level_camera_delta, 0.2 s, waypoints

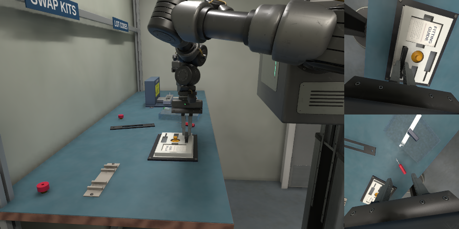R 53 172 1048, 0 100 0, 76 0 64, 51. L 49 301 833, -3 99 -12, -99 -1 11, 9. Base. Camera 344, 0 27 96, 100 2 0

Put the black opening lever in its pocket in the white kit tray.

R500500500500500500500 L500507500500500500499 B500500500
